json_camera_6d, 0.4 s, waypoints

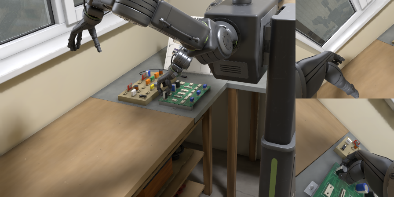R 82 -23 1710, 10 90 43, -86 -14 48, 15, tips 12 26 104, 21 54 105, 4 53 104, -9 36 47, -18 35 43. L -206 -172 1243, 9 89 44, 86 16 -49, 81, tips 13 10 103, 18 -89 104, 3 -90 105, -11 -90 102, -24 -88 86. Base. Camera 796, -9 -89 -44
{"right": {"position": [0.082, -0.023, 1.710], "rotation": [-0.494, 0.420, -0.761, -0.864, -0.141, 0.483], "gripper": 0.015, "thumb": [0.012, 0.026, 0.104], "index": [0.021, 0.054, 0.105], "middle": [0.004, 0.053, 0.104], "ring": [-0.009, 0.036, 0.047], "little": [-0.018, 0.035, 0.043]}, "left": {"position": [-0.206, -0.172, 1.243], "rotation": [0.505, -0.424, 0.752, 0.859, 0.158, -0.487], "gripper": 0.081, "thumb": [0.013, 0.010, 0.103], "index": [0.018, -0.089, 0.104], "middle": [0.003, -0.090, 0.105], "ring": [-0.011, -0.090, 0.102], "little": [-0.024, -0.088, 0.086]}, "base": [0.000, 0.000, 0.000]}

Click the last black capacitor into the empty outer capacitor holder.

{"right": {"position": [0.083, -0.023, 1.711], "rotation": [-0.495, 0.421, -0.760, -0.863, -0.139, 0.485], "gripper": 0.022, "thumb": [0.012, 0.022, 0.104], "index": [0.021, 0.057, 0.105], "middle": [0.004, 0.056, 0.105], "ring": [-0.009, 0.035, 0.047], "little": [-0.018, 0.034, 0.044]}, "left": {"position": [-0.206, -0.172, 1.243], "rotation": [0.505, -0.424, 0.752, 0.859, 0.157, -0.488], "gripper": 0.081, "thumb": [0.013, 0.010, 0.103], "index": [0.018, -0.089, 0.104], "middle": [0.003, -0.090, 0.105], "ring": [-0.011, -0.090, 0.102], "little": [-0.024, -0.088, 0.086]}, "base": [0.000, 0.000, 0.000]}
